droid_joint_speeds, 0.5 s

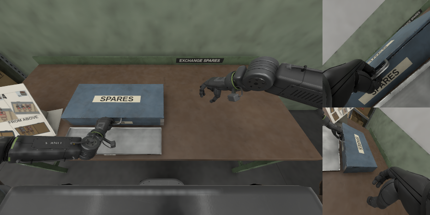R joints 95 71 -99 127 76 -50 21, 450 -193 263, 0 0 -100, 76 65 0, 31, tips 13 17 104, 20 61 106, 5 61 105, -8 34 55, -18 33 50. L joints 64 67 -123 122 -33 -62 120, 426 268 64, 42 0 -91, -91 0 -42, 0, tips 14 -40 102, 20 -46 106, 4 -36 102, -8 -36 50, -18 -34 45. Torso joints 797. Base. Head 0 55. Camera 124 0 657, 57 0 -82, 0 -100 0

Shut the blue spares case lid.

[0.00, 0.00, 0.00, 0.00, 0.00, 0.00, 0.00, 0.62, 0.000, 0.000, 0.000, 0.000, 0.000, 0.000, 0.000, 0.000, 0.000, 0.000, 0.000, 0.000, 0.000, 0.000, 0.000, 0.01, 0.02, 0.02, 0.04, 0.02, 0.00, -0.03, 1.00, 0.000, 0.000, 0.000, 0.000, 0.000, 0.000, 0.000, 0.000, 0.000, 0.000, 0.000, 0.002, 0.000, 0.000, 0.000, 0.000, 0.000, 0.000, 0.000, 0.00, 0.00]
